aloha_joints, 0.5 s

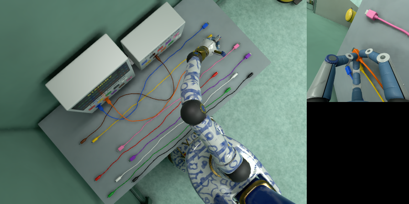R joints -4 63 -41 88 138 -24 113, 551 -409 47, 5 -81 -58, -1 58 -81, 10, tips 0 -9 143, 14 3 144, -14 3 145. Torso joints 551. Base. Camera 454 126 1274, 6 -5 -100, -66 -75 0
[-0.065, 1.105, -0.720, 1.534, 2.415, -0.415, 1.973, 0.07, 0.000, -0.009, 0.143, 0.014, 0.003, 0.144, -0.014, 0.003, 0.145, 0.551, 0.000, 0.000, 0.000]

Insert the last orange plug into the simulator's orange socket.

[-0.341, 1.066, -0.974, 1.810, 2.250, -0.020, 2.048, 0.00, 0.000, -0.007, 0.141, -0.001, 0.000, 0.138, 0.001, 0.000, 0.138, 0.551, 0.000, 0.000, 0.000]
